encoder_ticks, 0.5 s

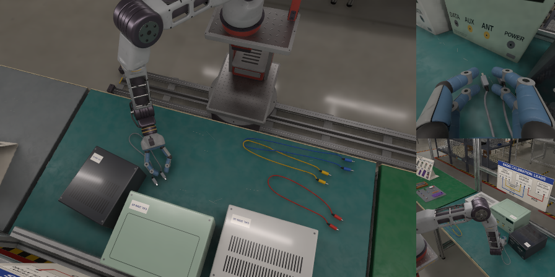R joints 31 75 95 -70 -57 95, 813 -150 34, 73 49 -48, 59 -80 9, 22, tips 18 -19 147, 18 19 147, -18 19 147, -18 -19 147. Torso joints 564. Base. Camera 1059 192 1092, -37 -17 -91, -31 95 -6
2403,2898,3131,1248,1394,3127,22,18,-19,147,18,19,147,-18,19,147,-18,-19,147,564,0,0,2048

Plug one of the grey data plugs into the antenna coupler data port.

2399,2911,3118,1252,1395,3128,22,18,-19,147,18,19,147,-18,19,147,-18,-19,147,564,0,0,2048
